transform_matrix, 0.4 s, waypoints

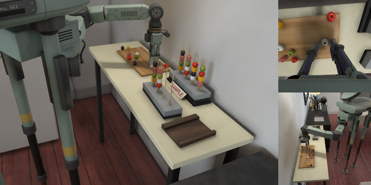R 745 -22 66, 0 0 -100, -51 -86 0, 35. Base. Camera -249 -710 598, 67 52 -53, 63 -78 4
matrix: 0.858 -0.513 -0.001 0.745 -0.513 -0.858 0.001 -0.022 -0.001 0.000 -1.000 0.066; gripper: 0.035
base: 0.000 0.000 0.000

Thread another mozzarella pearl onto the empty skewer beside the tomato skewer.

matrix: 0.859 -0.512 0.000 0.745 -0.512 -0.859 0.001 -0.022 -0.001 -0.001 -1.000 0.037
